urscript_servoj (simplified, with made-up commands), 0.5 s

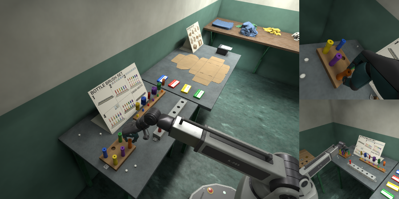R joints -11 96 108 11 -61 -19, 715 173 85, 0 0 -100, 89 45 -1, 6, tips 15 28 122, 16 63 122, 6 36 87, -8 32 78, -18 32 70. Torso joints 503. Base. Camera 353 583 874, 39 -64 -66, -82 -57 6
servoj([-0.1865, 1.6766, 0.108, 0.1942, -1.0639, -0.3264])
rq_move(238)
set_thumb([0.015, 0.028, 0.122])
set_index([0.016, 0.063, 0.122])
set_middle([0.006, 0.036, 0.087])
set_ring([-0.008, 0.032, 0.078])
set_little([-0.018, 0.032, 0.070])
set_torso([0.503])
set_base([0.000, 0.000, 0.0000])

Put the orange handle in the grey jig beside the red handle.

rq_move(255)
set_thumb([0.016, 0.041, 0.118])
set_index([0.018, 0.053, 0.119])
set_middle([0.006, 0.034, 0.083])
set_ring([-0.008, 0.031, 0.074])
set_little([-0.016, 0.031, 0.066])
set_base([0.000, 0.000, 0.0001])
